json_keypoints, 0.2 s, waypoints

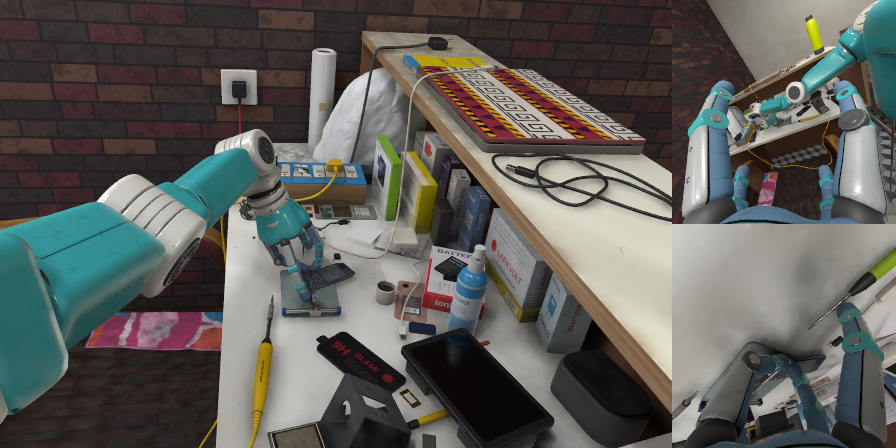R 589 -532 14, -8 -45 -89, -10 -88 45, 1, tips 0 -2 119, 75 0 122, 0 12 123, -75 0 122. L 338 61 346, 8 -99 -7, -95 -10 31, 126, tips 0 73 123, 73 0 123, 0 -73 123, -73 0 123. Camera -131 -443 528, 85 -16 -51, -14 -99 7
{"right": {"points": [598.8, -478.4, 120.7, 590.1, -523.0, 9.1, 588.0, -541.3, 18.5], "thumb": [0.0, -2.5, 119.3], "index": [75.4, 0.0, 121.7], "middle": [0.0, 11.7, 123.5], "ring": [-74.9, 0.0, 122.0]}, "left": {"points": [328.6, 180.7, 353.9, 269.4, 54.1, 368.1, 407.6, 68.7, 323.0], "thumb": [0.0, 72.7, 123.1], "index": [72.8, 0.0, 123.1], "middle": [0.0, -72.8, 123.1], "ring": [-72.8, 0.0, 123.1]}}

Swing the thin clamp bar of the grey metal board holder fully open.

{"right": {"points": [598.9, -458.5, 101.6, 588.3, -522.0, -0.2, 586.4, -537.8, 11.8], "thumb": [0.0, 13.2, 109.0], "index": [75.1, 0.0, 121.8], "middle": [0.0, -27.8, 83.9], "ring": [-75.7, 0.0, 122.0]}, "left": {"points": [329.7, 181.0, 354.2, 270.3, 54.5, 367.7, 408.9, 69.0, 323.9]}}
